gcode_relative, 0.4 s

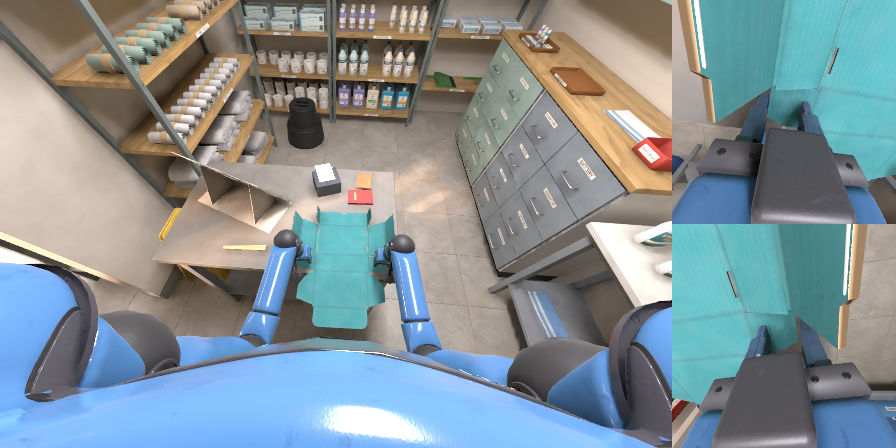R 462 -160 17, 16 9 -98, 2 -100 -9, 44. L 460 158 17, 16 -9 -98, 1 -100 9, 45. Base. Camera 99 4 856, 54 3 -84, 6 -100 0

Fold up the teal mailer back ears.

T1 G91 G1 X0.0 Y9.1 Z20.2 A0.5 B0.0 C0.0 S43.9
T2 G91 G1 X0.4 Y-8.9 Z19.8 A-0.5 B0.0 C0.1 S44.2
